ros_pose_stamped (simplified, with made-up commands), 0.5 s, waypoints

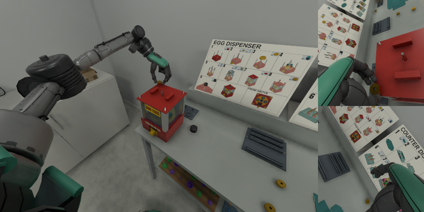R 459 -439 1087, -1 1 -100, 96 26 -1, 96, tips 15 -12 123, 24 106 124, 6 106 126, -10 41 66, -22 39 60. L 605 261 1025, -4 2 -100, -24 97 2, 27, tips 16 -23 125, 24 -64 125, 6 -65 124, -10 -41 58, -22 -40 52. Base. Head 25 34. Camera 134 38 1307, 68 35 -65, 42 -91 -5
right_pose: {position: {x: 0.4587, y: -0.4393, z: 1.0869}, orientation: {x: -0.606, y: -0.795, z: -0.001, w: 0.007}}
right_gripper: {position: 0.0960}
right_thumb: {thumb_x: 0.0145, thumb_y: -0.0122, thumb_z: 0.1230}
right_index: {index_x: 0.0237, index_y: 0.1060, index_z: 0.1242}
right_middle: {middle_x: 0.0063, middle_y: 0.1061, middle_z: 0.1256}
right_ring: {ring_x: -0.0098, ring_y: 0.0406, ring_z: 0.0662}
right_little: {little_x: -0.0217, little_y: 0.0392, little_z: 0.0598}
left_pose: {position: {x: 0.6051, y: 0.2613, z: 1.0255}, orientation: {x: 0.119, y: -0.993, z: -0.011, w: 0.016}}
left_gripper: {position: 0.0265}
left_thumb: {thumb_x: 0.0157, thumb_y: -0.0228, thumb_z: 0.1246}
left_index: {index_x: 0.0236, index_y: -0.0638, index_z: 0.1249}
left_middle: {middle_x: 0.0063, middle_y: -0.0648, middle_z: 0.1241}
left_ring: {ring_x: -0.0096, ring_y: -0.0407, ring_z: 0.0576}
left_little: {little_x: -0.0220, little_y: -0.0403, little_z: 0.0523}
base: {forward: 0.0000, left: 0.0000, turn_left: 0.000}
head: {pan: 0.433, tilt: 0.599}

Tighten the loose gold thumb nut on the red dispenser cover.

right_pose: {position: {x: 0.4588, y: -0.4400, z: 1.0865}, orientation: {x: -0.606, y: -0.795, z: -0.001, w: 0.007}}
right_gripper: {position: 0.0956}
right_thumb: {thumb_x: 0.0146, thumb_y: -0.0123, thumb_z: 0.1232}
right_index: {index_x: 0.0240, index_y: 0.1064, index_z: 0.1238}
right_middle: {middle_x: 0.0062, middle_y: 0.1063, middle_z: 0.1256}
right_ring: {ring_x: -0.0099, ring_y: 0.0407, ring_z: 0.0655}
right_little: {little_x: -0.0215, little_y: 0.0392, little_z: 0.0599}
left_pose: {position: {x: 0.6056, y: 0.2633, z: 1.0260}, orientation: {x: 0.586, y: -0.810, z: -0.014, w: 0.008}}
left_gripper: {position: 0.0236}
left_thumb: {thumb_x: 0.0179, thumb_y: -0.0264, thumb_z: 0.1242}
left_index: {index_x: 0.0235, index_y: -0.0636, index_z: 0.1250}
left_middle: {middle_x: 0.0063, middle_y: -0.0649, middle_z: 0.1241}
left_ring: {ring_x: -0.0097, ring_y: -0.0416, ring_z: 0.0568}
left_little: {little_x: -0.0217, little_y: -0.0405, little_z: 0.0525}
base: {forward: 0.0000, left: -0.0002, turn_left: 0.000}
head: {pan: 0.431, tilt: 0.599}
